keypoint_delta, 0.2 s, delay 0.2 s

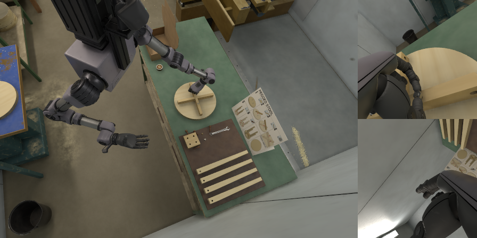R -160 1035 322, 56 -83 -7, 81 56 -18, 96, tips 15 -12 123, 26 105 124, 5 106 125, -16 106 122, -40 102 103. L 202 1483 893, 0 100 0, 86 0 50, 2, tips 15 -33 108, 22 -56 109, 5 -45 62, -12 -43 56, -28 -40 51. Base. Camera 2409, 5 92 40, 100 -5 0

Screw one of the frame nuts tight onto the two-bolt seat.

R500500500t500500500r500500500 L502497502497499512510500487t500501499i500498500m500500501r500502500l500500500 B500500500
